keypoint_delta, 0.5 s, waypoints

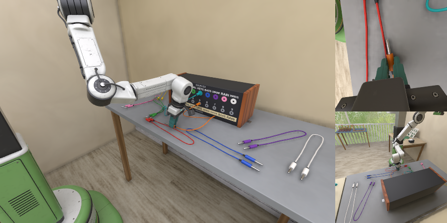R 12 430 709, -22 97 14, 56 1 83, 13. Base. Camera 1289, -2 45 90, 100 3 0

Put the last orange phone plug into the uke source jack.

R506501497508500513493499491 B500500500
